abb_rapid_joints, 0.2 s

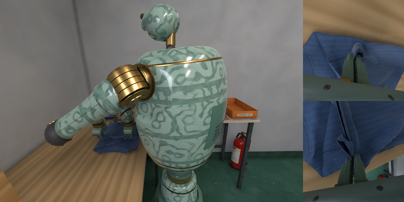R joints 84 -4 -121 97 -143 100 42, 350 -9 864, 23 -30 -93, 56 -74 38, 5. L joints 57 33 -77 93 -152 72 81, 510 109 862, 33 -24 -91, 55 -73 39, 3. Torso joints 390. Base. Camera -280 525 1357, 61 -73 -31, -77 -63 -4
T_ROB_R: MoveAbsJ [84.5,-4.1,-120.9,96.7,-143.4,99.7,42.2], vmax, fine, tool0;
T_ROB_R: g_MoveTo 4.7;
T_ROB_L: MoveAbsJ [56.7,32.9,-77.3,93.1,-152.3,71.7,80.6], vmax, fine, tool0;
T_ROB_L: g_MoveTo 3.5;
Set_torso [389.5];
Set_base [0.0,0.0,0.0];

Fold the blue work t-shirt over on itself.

T_ROB_R: MoveAbsJ [82.3,-6.6,-121.5,94.2,-144.1,99.5,43.1], vmax, fine, tool0;
T_ROB_R: g_MoveTo 6.5;
T_ROB_L: MoveAbsJ [55.5,34.2,-77.8,93.6,-152.8,71.4,80.5], vmax, fine, tool0;
T_ROB_L: g_MoveTo 0.0;
Set_base [-0.1,0.2,0.0];
